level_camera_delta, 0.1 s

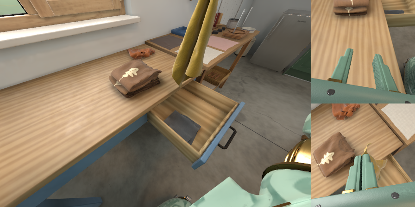R 138 -74 400, -19 78 59, 94 -2 33, 1. L -412 147 105, 63 54 55, 53 21 -82, 35. Base. Head -26 49. Camera 1125, 0 75 66, 100 0 0

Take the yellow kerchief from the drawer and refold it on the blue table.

R478470487509500503499 L500500500 B500500500
